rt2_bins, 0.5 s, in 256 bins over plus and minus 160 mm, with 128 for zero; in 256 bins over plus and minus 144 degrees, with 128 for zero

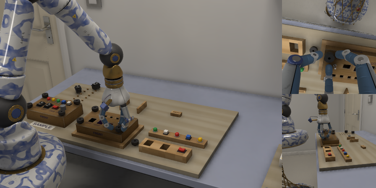R 356 -168 94, 0 0 -100, 34 94 0, 34, tips 0 -25 146, 22 12 146, -22 12 147. Base. Camera -592 -832 766, 77 46 -44, 48 -87 -7

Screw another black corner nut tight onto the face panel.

0 128 128 124 128 128 181 194 128 128 128 128 128 128 128 128 128 128 128 128
